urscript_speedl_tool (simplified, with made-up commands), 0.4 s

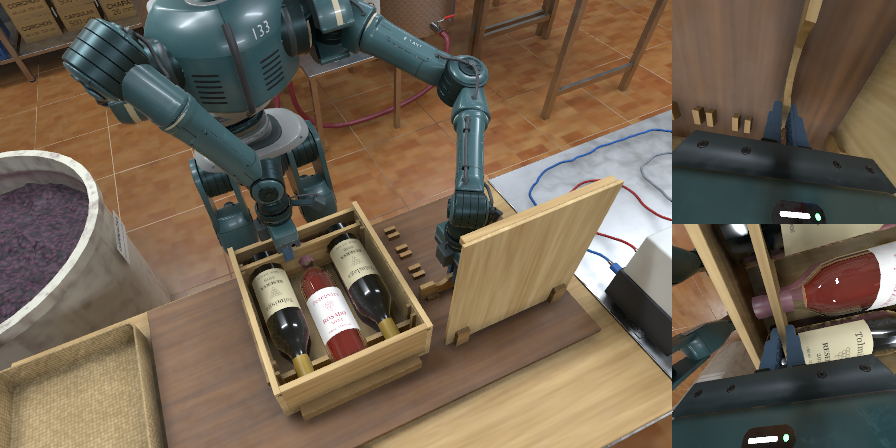R -174 762 562, 0 100 -1, 39 -1 -92, 8. L 173 819 521, 0 100 1, 38 1 -92, 8. Base. Camera 876, -7 77 64, 100 9 0

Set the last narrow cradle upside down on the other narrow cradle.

right: speedl(in_tool([-0.001, 0.000, -0.004, 0.00, 0.00, 0.00]), a=5)
right: rq_move(209)
left: speedl(in_tool([0.000, 0.000, -0.004, 0.00, 0.00, 0.00]), a=5)
left: rq_move(255)
set_base([0.000, 0.000, 0.000])
